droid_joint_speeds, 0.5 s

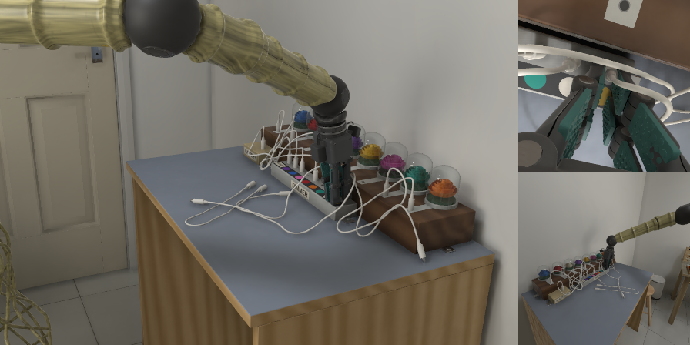R joints 94 31 61 74 -84 -56 31, 933 -197 58, 17 4 -98, 21 -98 0, 11. Torso joints 716. Base. Camera 460 -1414 591, 22 91 -35, 97 -23 1

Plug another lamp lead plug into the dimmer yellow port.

[0.00, -0.01, 0.00, -0.01, 0.01, 0.00, 0.00, 0.80, 0.001, 0.000, 0.000, 0.000]
